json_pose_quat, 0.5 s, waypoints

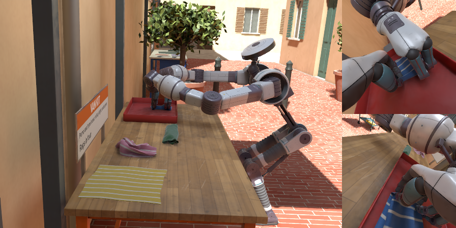R 779 88 887, 0 5 -100, 1 100 5, 0, tips 21 50 151, 29 69 153, 5 70 154. L 875 88 887, 1 -5 -100, 2 100 -5, 0, tips 23 -50 151, 29 -70 153, 6 -69 153. Base. Camera 808 2457 1459, -2 -97 -26, -100 1 4
{"right": {"position": [0.779, 0.088, 0.887], "rotation": [0.000, -0.007, -1.000, -0.025], "gripper": 0.000, "thumb": [0.021, 0.050, 0.151], "index": [0.029, 0.069, 0.153], "middle": [0.005, 0.070, 0.154]}, "left": {"position": [0.875, 0.088, 0.887], "rotation": [0.003, 0.007, 1.000, -0.024], "gripper": 0.000, "thumb": [0.023, -0.050, 0.151], "index": [0.029, -0.070, 0.153], "middle": [0.006, -0.069, 0.153]}, "base": [0.000, 0.000, 0.000]}

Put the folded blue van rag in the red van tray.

{"right": {"position": [0.779, 0.095, 0.886], "gripper": 0.017, "thumb": [0.022, 0.039, 0.154], "index": [0.030, 0.076, 0.155], "middle": [0.006, 0.076, 0.155]}, "left": {"position": [0.876, 0.095, 0.885], "gripper": 0.017, "thumb": [0.022, -0.039, 0.154], "index": [0.029, -0.076, 0.155], "middle": [0.006, -0.076, 0.155]}}
